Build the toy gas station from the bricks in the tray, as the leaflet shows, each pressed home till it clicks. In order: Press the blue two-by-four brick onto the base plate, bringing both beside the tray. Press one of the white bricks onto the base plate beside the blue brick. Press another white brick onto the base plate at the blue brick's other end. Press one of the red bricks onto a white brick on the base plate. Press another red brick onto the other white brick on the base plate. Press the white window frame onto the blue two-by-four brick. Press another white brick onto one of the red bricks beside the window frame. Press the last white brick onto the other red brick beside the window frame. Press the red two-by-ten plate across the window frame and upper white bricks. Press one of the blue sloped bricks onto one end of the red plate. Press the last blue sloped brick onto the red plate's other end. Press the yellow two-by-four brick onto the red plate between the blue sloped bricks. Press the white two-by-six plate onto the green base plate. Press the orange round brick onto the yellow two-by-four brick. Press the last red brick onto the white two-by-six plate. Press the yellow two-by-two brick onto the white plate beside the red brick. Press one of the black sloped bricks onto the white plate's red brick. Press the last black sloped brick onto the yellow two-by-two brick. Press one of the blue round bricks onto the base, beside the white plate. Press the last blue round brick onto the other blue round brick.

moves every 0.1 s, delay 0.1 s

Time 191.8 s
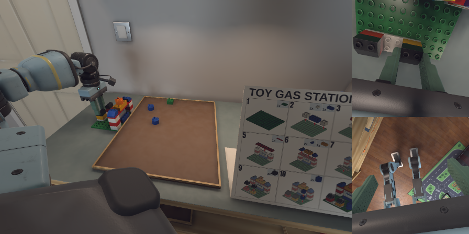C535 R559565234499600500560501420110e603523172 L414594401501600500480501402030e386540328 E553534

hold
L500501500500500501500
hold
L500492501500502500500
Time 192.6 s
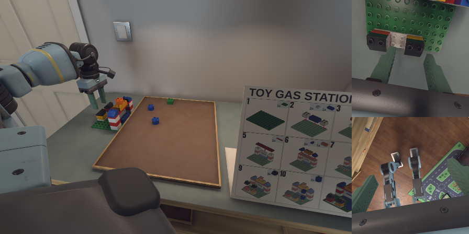C535 R559565234499600500560501420110e603523173 L416582405500600500470500405045e391541333 E553534

L538483539500512501500
L550493536500512501500
L559496526500512500500e555506530
L563496516500512500500e548499520
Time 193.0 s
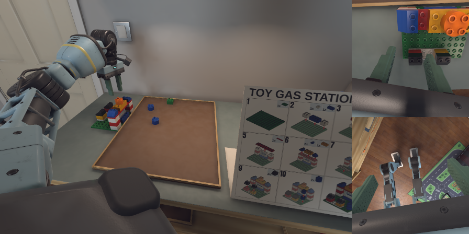C535 R559565234499600500560500420110e603523172 L436578419501600499454500411045e415546348 E553534

L564497510501512501500e545498516
L560507506501512501500
L552520505501512500500
L537530504500510500500
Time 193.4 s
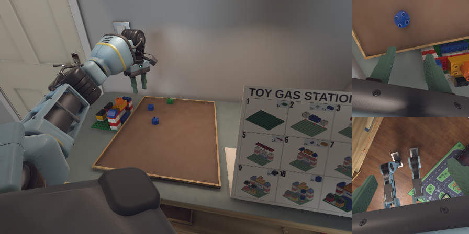C535 R559565234499600500560501420110e603523172 L461580422500600500438500421045e431547354 E553534

L519532502500508500500
L506525501500505500500
L501512500
hold
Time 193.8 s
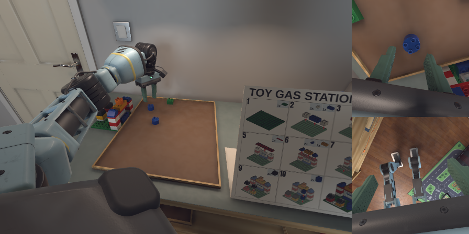C535 R559565234499600500560501420110e603523172 L467591422500600500432500426045e434550354 E553534

hold
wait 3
L499500500
hold
hold
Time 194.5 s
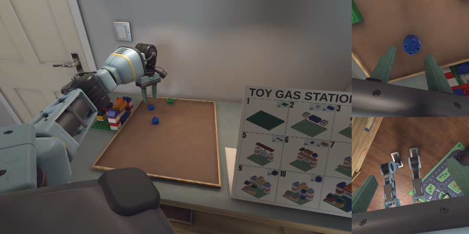C535 R559565234499600500560501420110e603523172 L466591422500600500432500426045e434550354 E553534

hold
L498509499500499500500
L497519499
L498523500
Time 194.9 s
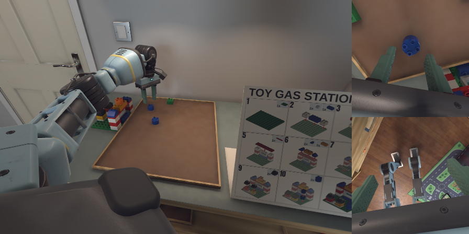C535 R559565234499600500560501420110e603523172 L466594422500600500433500426045e432552354 E553534

L500520500
L501513500
L500506500
hold
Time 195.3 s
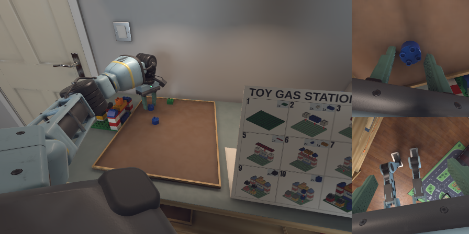C535 R559565234499600500560501420110e603523172 L466600422500600500433500426045e432554354 E553534

hold
L500500500500500500460
L500500500500500500460
L500500500500500500460
L500500499500500500468
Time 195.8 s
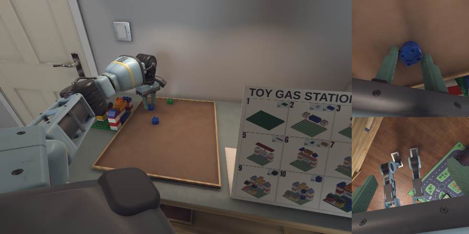C535 R559565234499600500560501420110e603523172 L466601422500600500433500426031e432554354 E553534

hold
L500500500
hold
hold
L500487500
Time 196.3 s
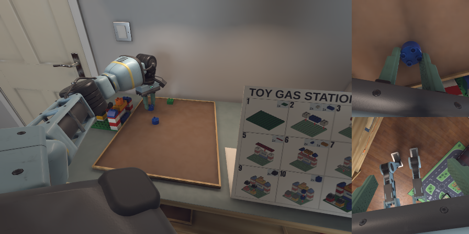C535 R559565234499600500560501420110e603523172 L466601422500600500433500426031e432554354 E553534

L500471500
L499456499500501500500
L496449497500502500500
L489444492500503500500
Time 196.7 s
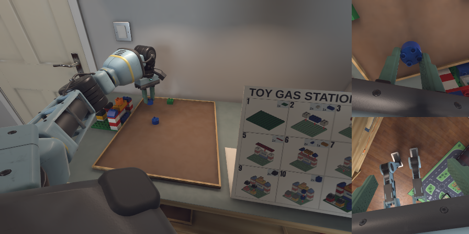C535 R559565234499600500560501420110e603523172 L465587422500600500432500426031e433548354 E553534

L480446487500505500500
L468460480500505500500
Re500500500 L458476474500504500500e451491485
L451493469499504500500e442496477
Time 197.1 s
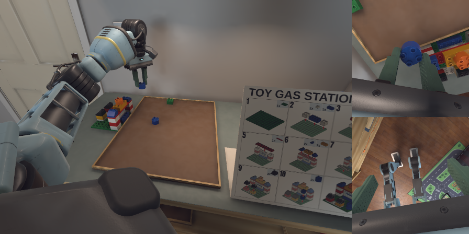C535 R559565234499600500560501420110e603523172 L455567415500600501428501431031e420543350 E553534

L448504465498505500500
L447508465498505500500
L447508466499505500500
L449516467499505499500
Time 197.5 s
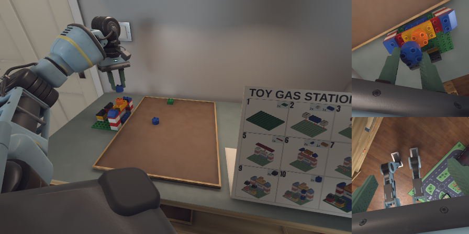C535 R559565234499600500560501420110e603523172 L432568401500600501423500436031e395544337 E553534

L454526469499505499500
L467533477499505500500e467490462
L480536487499505500500e480488474
L491531494500504500500e490493486
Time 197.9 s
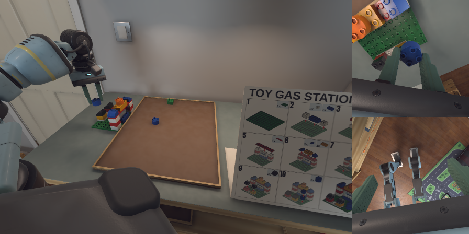C535 R559565234499600500560501420110e603523172 L416579390500600500418500442031e381541322 E553534

L497522498
L499512499500501500500
hold
hold
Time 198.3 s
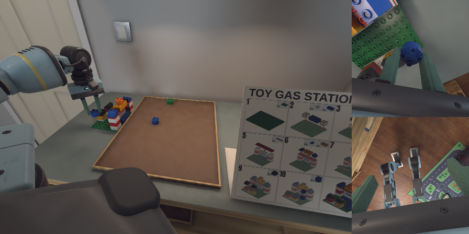C535 R559565234499600500560501420110e603523172 L414587389500600500416500445031e380541320 E553534

hold
L501510501
L501520501
L501526501
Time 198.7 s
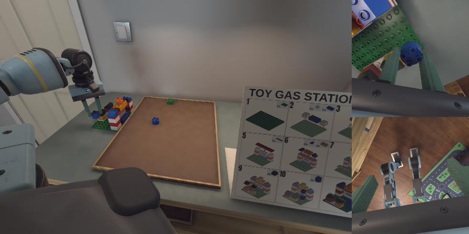C535 R559565234499600500560501420110e603523172 L414592389500600500416500445031e380541320 E553534

L500525500
L500517500
L500508500
L500504500
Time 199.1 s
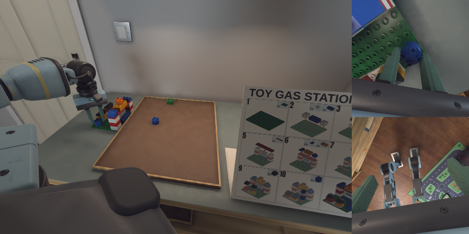C535 R559565234499600500560501420110e603523172 L414599389500600500417500445031e380541320 E553534

L500503500
L501502499
L501501498
L499502499
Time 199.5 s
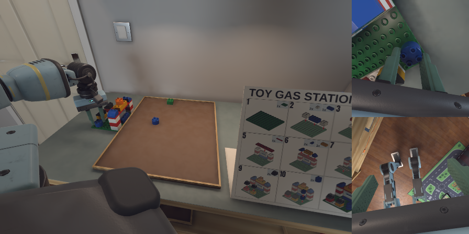C535 R559565234499600500560501420110e603523172 L415600389500600500417500445031e380541320 E553534

L497502501
L498503502
L501505503
L501509502e501505502
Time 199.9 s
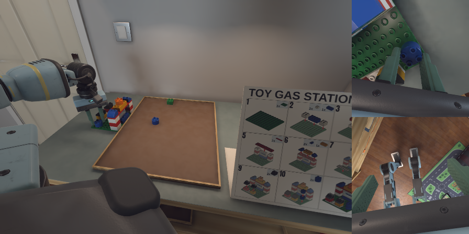C535 R559566234499600500560501420110e603523173 L414600389500600500416500445031e380541321 E553534

L500512500
L500506500
L499503500
L500502500
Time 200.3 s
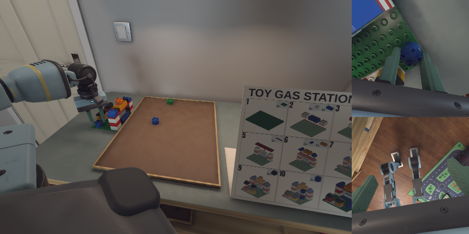C535 R559565234499600500560501420110e603523173 L414601389500600500417500445031e380542320 E553534

hold
hold
L500500500
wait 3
L500500500500500500510
hold
hold
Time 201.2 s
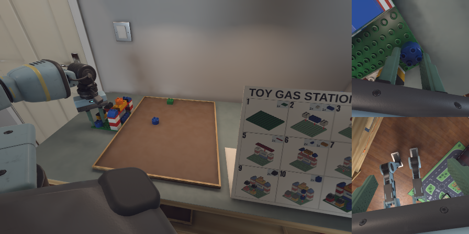C535 R559565234499600500560501420110e603523172 L414601389500600500416500445038e380541320 E553534

hold
L500495500
L500484500500501500500
L501470500500502500505
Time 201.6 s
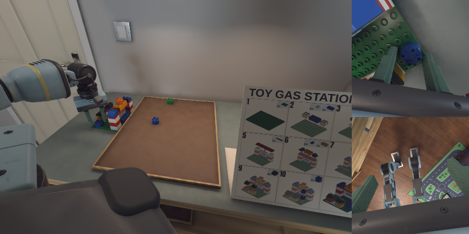C535 R559565234499600500560501420110e603523172 L414599389500600500416500445041e380541320 E553534

L504456500500503500500
L510447501500503500500e507501510
L520446502500503500500e513496517
L533455503500503500500e518488521
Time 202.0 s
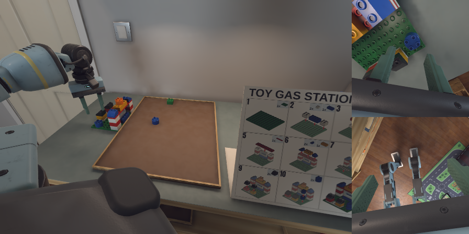C535 R559565234499600500560501420110e603523172 L417579389500600501414500449046e382540323 E553534

L548478504499503500500e522486523
L559499504499503500500
L563512504500503500500
L562516505500503500500
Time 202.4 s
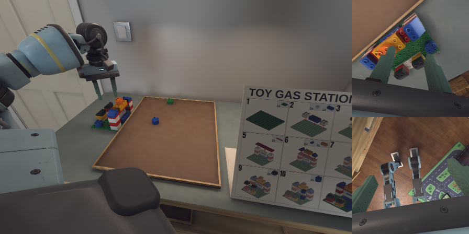C535 R559565234499600500560500420110e603523173 L438571390500600500412500453046e393539335 E553534

L561518505500503500500
L559519504500503500500
L555522503501503500500
L545526503501503500500e528514515
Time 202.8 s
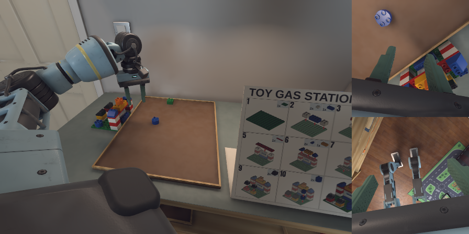C535 R559565234499600500560500420110e603523172 L464579392500600500410500457046e410548346 E553534

L528528502
L513524501500501499500
L504514500
hold
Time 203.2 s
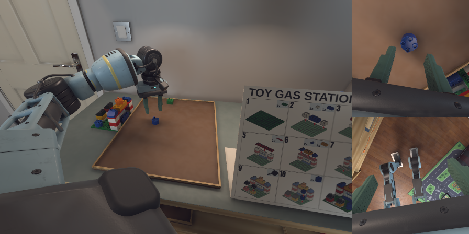C535 R559565234499600500560501420110e603523172 L475590393500600500409500459046e414551348 E553534

hold
hold
hold
L499510501
L499520502
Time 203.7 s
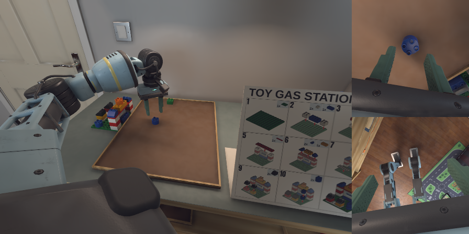C535 R559565234499600500560501420110e603523172 L475592393500600500409500459046e414551348 E553534

L499523501
L500519500
L500512500
L500505500
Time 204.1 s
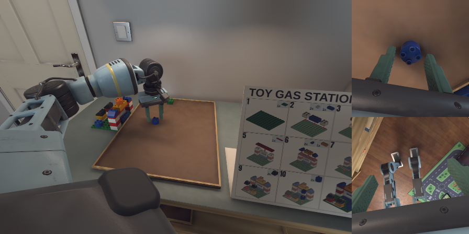C535 R559565234499600500560501420110e603523172 L475600393500600500409500459046e413552348 E553534

L499502500
hold
hold
L500500500500499500460
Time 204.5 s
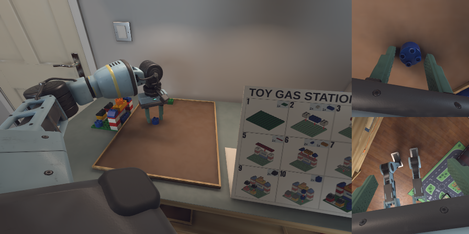C535 R559565234499600500560501420110e603523172 L475600393500600500409500459046e413552348 E553534

L500500500500499500460
L500500500500500500464
hold
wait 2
L500486500500499500500
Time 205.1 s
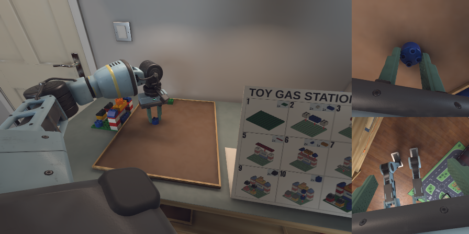C535 R559565234499600500560501420110e603523172 L475600393500600500409500459031e413552348 E553534

L498472499
L491460492500498500500
L480457484500497500500
L465463477500497500500
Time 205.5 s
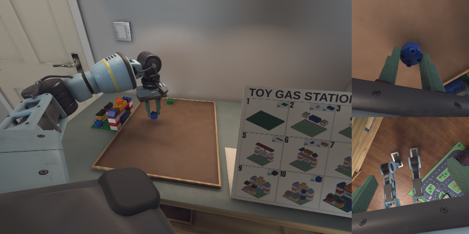C535 R559565234499600500560501420110e603523172 L472587391500600500410501456031e409548346 E553534

L453473475499497500500
L443480483499497500500
L439484493499497500500e462477466
L437486502499497500500e469485469
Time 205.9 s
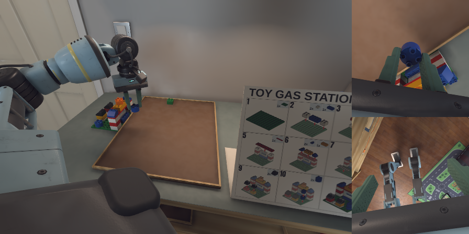C535 R559565234499600500560501420110e603523172 L451576383500600501412501452031e391537333 E553534

L437489509499497500500
L438497512500497501500
L441507512500497501500
L457521509500497500500
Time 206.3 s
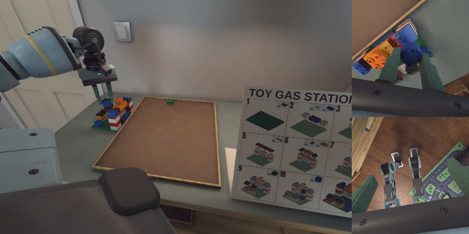C535 R559566234499600500560501420110e603523172 L424574387500600500414500449031e383533322 E553534

L475532505501497500500
L489530502501498501500
L496521500e498504498
L499511500500499500500
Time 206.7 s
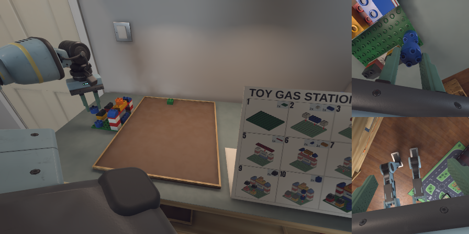C535 R559565234499600500560501420110e603523172 L414585389500600500416500446031e380533319 E553534

hold
hold
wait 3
L501501500
hold
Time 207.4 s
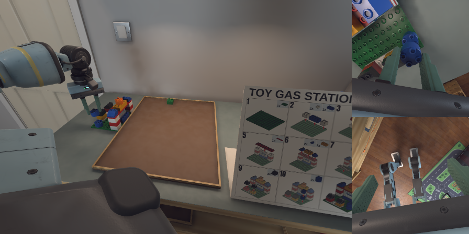C535 R559565234499600500560501420110e603523172 L414587389500600500416500445031e380533319 E553534

hold
hold
L501505499
L502511499
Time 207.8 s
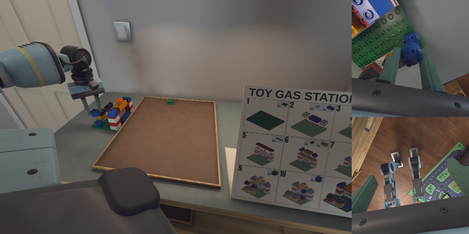C535 R559565234499600500560501420110e603523172 L415588389500600500416500445031e380533320 E553534

L501515500
L500516500
L500512500
L500507500
